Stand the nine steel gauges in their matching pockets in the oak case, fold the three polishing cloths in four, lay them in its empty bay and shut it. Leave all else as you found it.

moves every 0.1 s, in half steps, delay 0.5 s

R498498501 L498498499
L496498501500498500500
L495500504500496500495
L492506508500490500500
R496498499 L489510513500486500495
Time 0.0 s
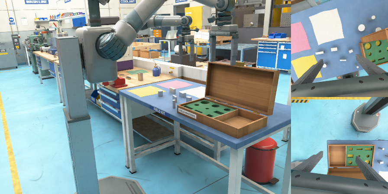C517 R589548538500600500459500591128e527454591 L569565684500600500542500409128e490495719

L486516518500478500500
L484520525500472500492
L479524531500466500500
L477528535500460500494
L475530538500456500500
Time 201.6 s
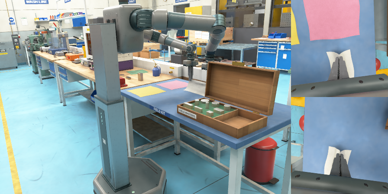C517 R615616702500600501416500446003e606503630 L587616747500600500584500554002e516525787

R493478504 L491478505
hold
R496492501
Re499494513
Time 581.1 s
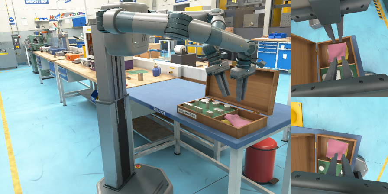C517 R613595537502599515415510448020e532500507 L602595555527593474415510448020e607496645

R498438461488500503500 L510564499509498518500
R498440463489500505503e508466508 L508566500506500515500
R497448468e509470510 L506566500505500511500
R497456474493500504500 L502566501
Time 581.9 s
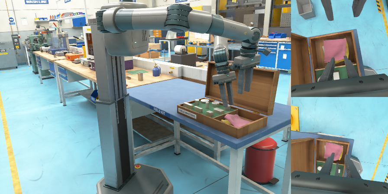C517 R613580527499600507415503447039e532491506 L605611554512598482415501447036e605507642

L498530501
L498520501
L498510501
hold
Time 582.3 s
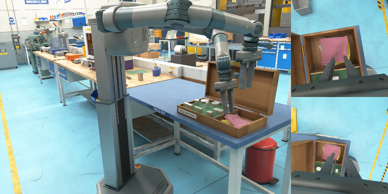C517 R613576524497600505415500447039e532488507 L606622554510598483415500447036e602514640

hold
hold
hold
L499500502
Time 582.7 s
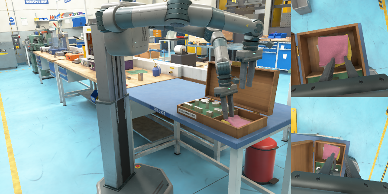C517 R613575523497600504415500447039e532488507 L606627554510598483415500447036e601517639

L498502501
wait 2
L499500502
L499500502
hold
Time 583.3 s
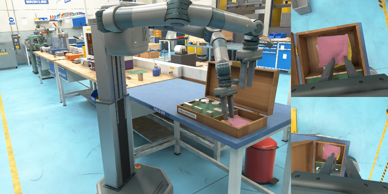C517 R613575523497600504415500447039e532488507 L606627554510598483415500447036e601517639

hold
hold
L500504500
L500508500
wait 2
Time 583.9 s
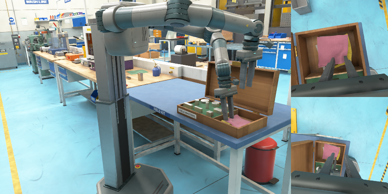C517 R613575523497600504415500447039e532488507 L606628554510598483415500447036e601518639

L498494501
L498482501
L499464502
L499446502
L497424503
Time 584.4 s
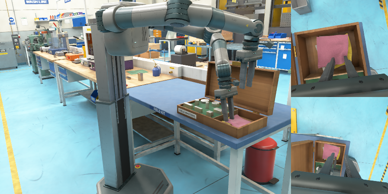C517 R613575523497600504415500447039e532488507 L606629553510598483415500447036e601519638

L495408505500500500503
R496496501 L489394520502498501500
L479394537
L464412564505496505500
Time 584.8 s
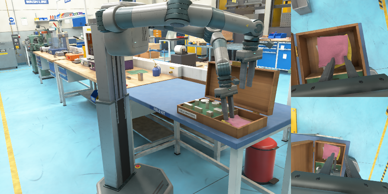C517 R613575523497600504415500447039e532488507 L606625553510598483415500447036e602516639

L450436590507496504505
L440462608510496506500
L437480617510496508503
R499494504498500499500 L434492622510494508500
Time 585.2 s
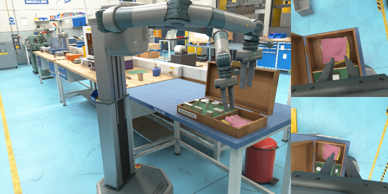C517 R613575523497600504415500447039e532488506 L605611555510598483416500446039e605506643

R498488507496500499500 L434496622510494508503e514488567
R499478513493500498500 L432496622512494507500e514486565
R498468517490500494500 L432496622513494509503e511488563
R500456523488500493500 L432498622513494509500e509496564
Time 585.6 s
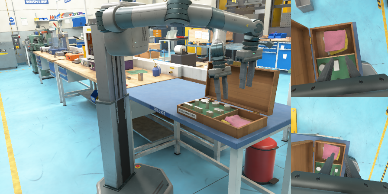C517 R613575523497600504415500447039e532488506 L596602572508599488417500444047e609499653

R504444528485500490500 L434498622510494508500e508496568
R506432536482500488500e507446517 L436500621510492506500
R508426543478500487500e509440525 L436506623508490506500
R512424551476502488500e519434540 L440512622508486506500
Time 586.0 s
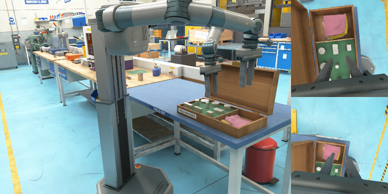C517 R613573525498600502415500447039e532485507 L588602588505600493418500442053e612496664

R516430558474504488500 L445522623505482505503
R522440566475506490500 L451528623503478503500
R528450571473510493500 L457534622502476501500
R533460576474512495500 L459536621502476501500
